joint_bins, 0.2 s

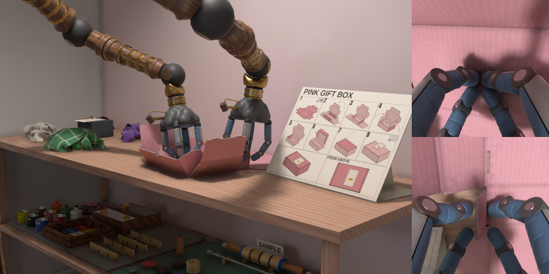R joints 24 61 -92 61 72 -79 -7, 747 -128 54, -13 3 -99, 69 72 -6, 37, tips 0 -28 179, 28 0 179, 0 28 179, -28 0 179. L joints 35 61 -110 90 66 -59 18, 619 27 23, 1 -25 -97, -72 67 -18, 12, tips 0 15 178, 16 0 179, 0 -16 179, -17 0 178. Torso joints 495. Base. Camera -323 -1514 373, 55 82 -15, 83 -55 0

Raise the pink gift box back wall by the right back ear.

126 126 127 124 128 131 127 36 128 130 128 126 128 128 128 126 128 130 128 128 128 128 128 128 128 128 128 38 128 128 128 128 128 128 128 128 128 129 128 128 127 128 128 128
